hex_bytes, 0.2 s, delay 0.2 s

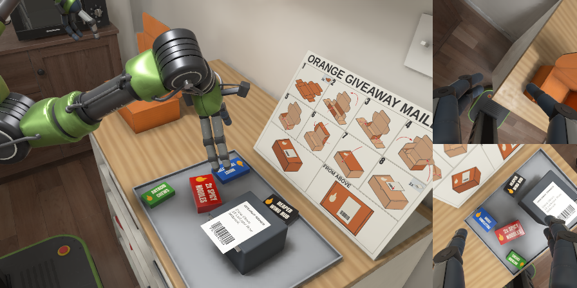R 19 449 586, 30 95 -1, -11 3 -99, 126, tips 0 -75 146, 12 74 146, -12 74 146. L -439 443 1163, 26 95 15, 87 -17 -46, 72, tips 0 45 146, 12 -44 147, -12 -44 147. Base. Camera 624, 0 62 79, 100 -1 0

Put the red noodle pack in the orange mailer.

81A80E8028008008000008008008008008008008008008008008008008008008006C5800800800800800800800800800800800800
